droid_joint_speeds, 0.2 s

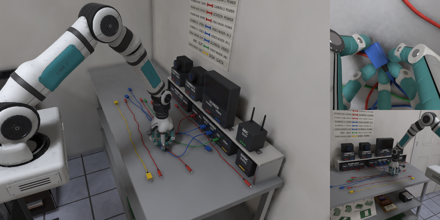R joints -20 51 99 -2 30 -49, 566 183 19, 1 -2 -100, 33 94 -1, 27, tips 0 -44 147, 19 -6 146, 7 7 148, -8 8 148, -19 -6 147. Torso joints 790. Base. Camera 231 -630 755, 33 78 -53, 92 -39 0

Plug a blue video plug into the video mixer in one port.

[-0.20, 0.13, -0.26, -0.66, 0.46, 0.74, 0.85, 0.000, 0.000, 0.000, 0.000, 0.000, 0.000, 0.000, 0.000, 0.000, 0.000, 0.000, 0.000, 0.000, 0.000, 0.000, 0.000, 0.000, 0.000, 0.00]
